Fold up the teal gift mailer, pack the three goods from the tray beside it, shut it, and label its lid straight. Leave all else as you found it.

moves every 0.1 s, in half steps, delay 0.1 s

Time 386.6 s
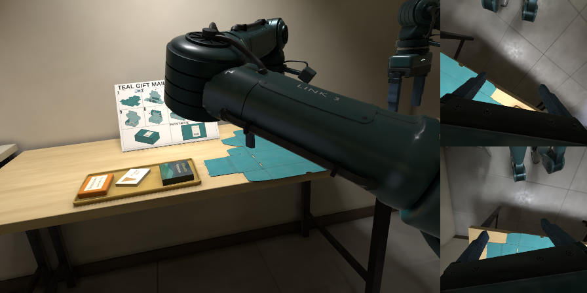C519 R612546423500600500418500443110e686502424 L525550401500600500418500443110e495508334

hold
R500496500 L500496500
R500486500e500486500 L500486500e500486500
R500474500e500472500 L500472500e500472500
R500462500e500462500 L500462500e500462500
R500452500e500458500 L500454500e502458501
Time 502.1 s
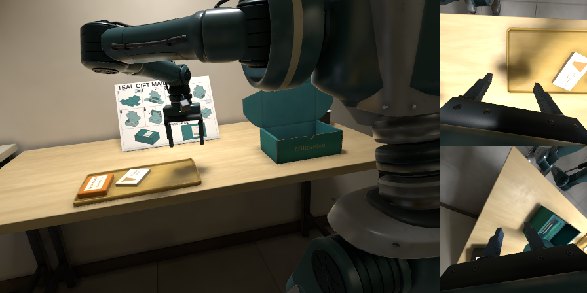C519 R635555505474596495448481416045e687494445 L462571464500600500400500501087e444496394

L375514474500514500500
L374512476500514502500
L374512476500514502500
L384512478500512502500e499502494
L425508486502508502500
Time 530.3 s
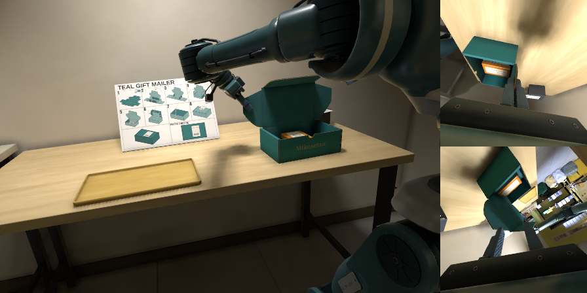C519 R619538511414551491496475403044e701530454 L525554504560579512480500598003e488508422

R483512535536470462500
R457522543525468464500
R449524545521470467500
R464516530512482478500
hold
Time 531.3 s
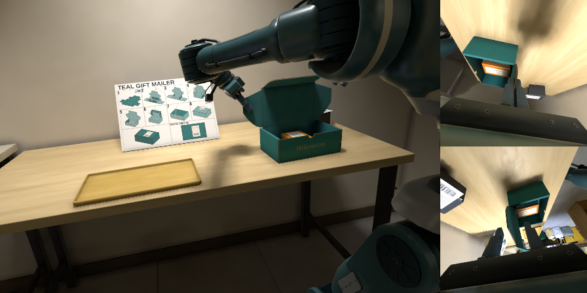C519 R612542522440579487521500402044e683519468 L525554504560579512479500598003e488508422

R462542507500494500495
R456548506500494500500
R465542503500496500491
R473534501
R480524498500500500488
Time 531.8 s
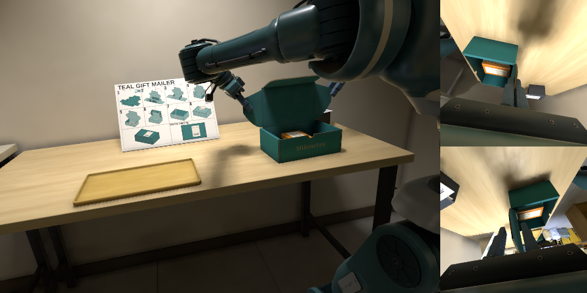C519 R603553523441579484525500403032e674522469 L525554504560579512479500598003e488508422

R488516498
R493510497500500500477
hold
R498502500
hold
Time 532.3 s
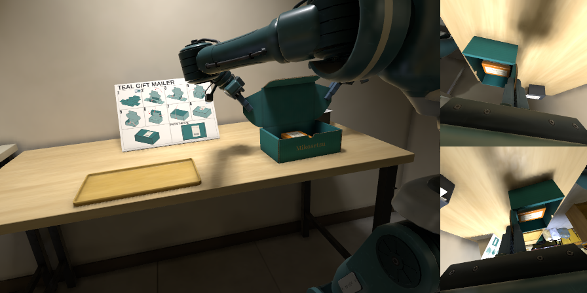C519 R601555523441579485525500403002e673523469 L525554504560579512479500598003e488508422

R500500498500504500500 L500500498500496500500
R502500492500520500500 L503500493500478500500
R503500486498540500500 L507500487502460500500
R501500482498550500500 L510500481502452500500
R500500480498552500500 L510500481500450500500
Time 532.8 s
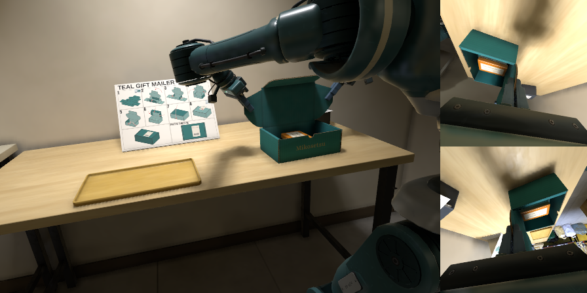C519 R601555520439579501501501400002e682528465 L526554501555579527456500590003e482507412

R498500479496550499500 L511500484500448500500e474482454
R497502481496550499500 L511500484500448500500e479476461
R496502481496550499500 L513500484500450500500e485482471
R495502483496550499500 L515500487500450500500
R493502484494552499500 L518500489498448500500
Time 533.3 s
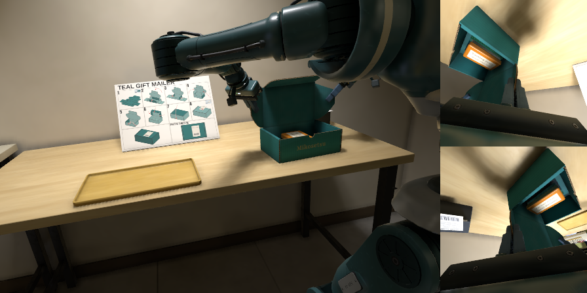C519 R600555515445578529455502411002e690532460 L529554497535579550419499558003e477503403

R491504484494552499500 L518500491498450500500
R489504486496550499500 L518500493500450500500
R489504486496550499500 L519500496500450500500
R486504487494550499500 L521500498500448500500
R486506487494550499500 L518502499500450498500
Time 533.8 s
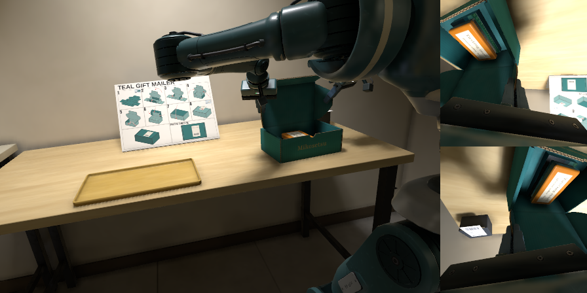C519 R596555511464578552419501442002e683536460 L535554495508579561401499514003e479504407

R484506489494550499500 L518500501500450498500
R483506491494550501500 L520500504500450500500e534508557
R487506493494542501500 L517500505500456500500e533502553
R491508494496532501500 L514502503502464500500
R498516489509520504500 L509510494512478502500
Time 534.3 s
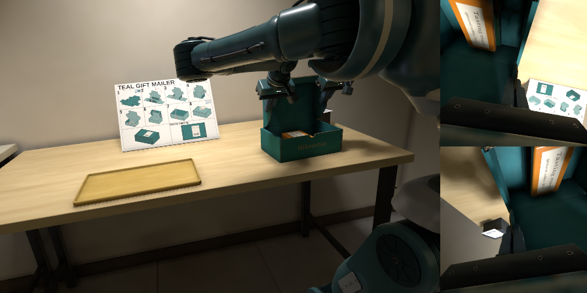C519 R592555509487577562402501478002e668539461 L539554495482578560404500472003e487507420

R505522483523508508500 L505516485526492505500
R508528479531502510500e538528473 L505522476533500508500
R510532480535502511500e538528471 L505524476537500511500
R509534483537504511500e535530468 L506528479537498509500
R509536483537504511500 L506528481537498509500
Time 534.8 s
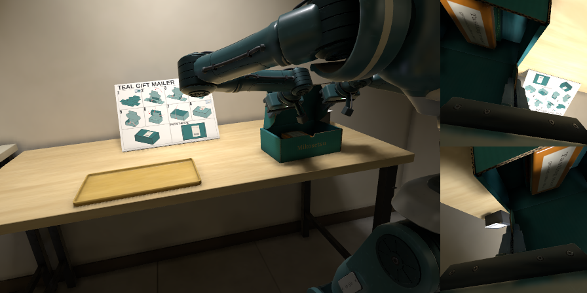C519 R593560504482551584402498481002e675546454 L541559490474552581405502469003e487517417

R511536486537502511500 L503530482537500509500
R510536488537502511500 L503532482539500509500e514546490
R510538490539504511500 L503534484539498508500e519546496
R508536491535504509500 L502532488537498507500
R505524495520502504500 L500522492522500504500
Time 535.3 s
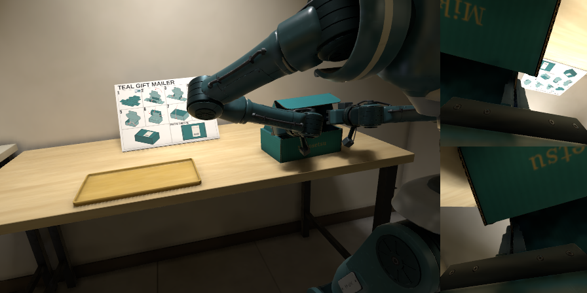C519 R594568499478515597402495479002e680554445 L542567486471515595405504470003e492530415

R504512501506502501500 L499510496
R504506503
hold
L498504498498500498500
R506504503497500495500 L496504497498506502500
R506504503497498493528 L493504497495510507500
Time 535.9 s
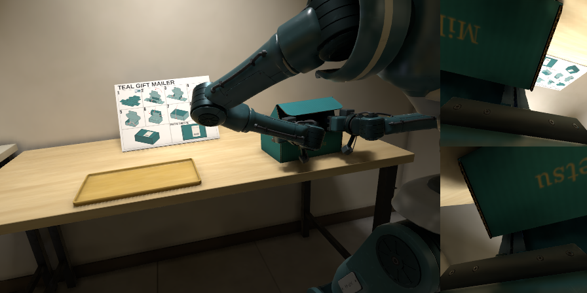C519 R594568499478511597403496478002e680554444 L542568486472511595404503472003e492530414

R507502497497498495500
R505500483
R512496460e510504490
R518490440500500498500e519504485
R531486447500494492500e539492489
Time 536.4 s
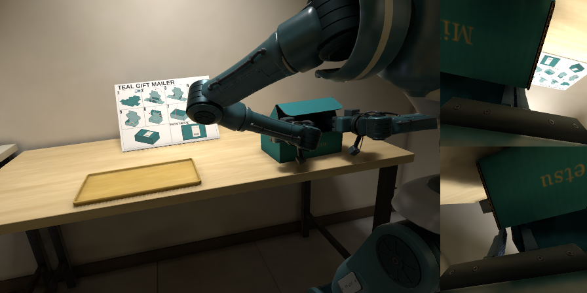C519 R597567491477512596403498477030e684554442 L541567486475511596403500475003e490529413

R545484468499486485500
R564482498497474475500
R574480520492462466500
R558472527485458462500
R534466525478458465507e580378519
